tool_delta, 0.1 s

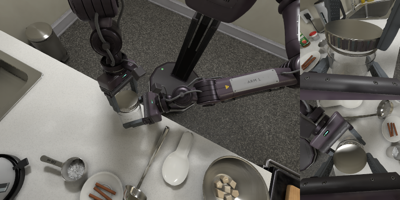R -45 466 192, 16 93 -34, -58 -19 -79, 81. L -44 545 163, -90 38 -20, -6 35 94, 85. Camera 652, 7 92 38, 100 -7 0

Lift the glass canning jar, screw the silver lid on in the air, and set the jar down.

R500500501500500509490 L501499499500500500490
